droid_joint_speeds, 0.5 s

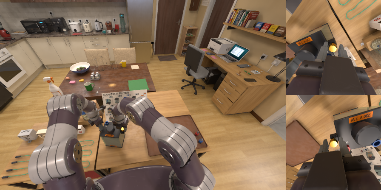R joints -35 38 35 66 0 41 -126, 439 81 959, 0 0 -100, 33 94 0, 37. L joints 8 33 35 78 0 35 125, 482 249 961, -2 0 -100, 73 68 -1, 37. Torso joints 807. Base. Camera 25 -10 1687, 71 -10 -69, -14 -99 0

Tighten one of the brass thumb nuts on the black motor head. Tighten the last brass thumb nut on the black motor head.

[-0.01, 0.01, -0.01, 0.00, -0.02, 0.00, -1.24, 0.61, 0.01, 0.00, 0.00, 0.00, 0.02, -0.01, 1.23, 0.61, 0.000, 0.000, 0.000, 0.000]
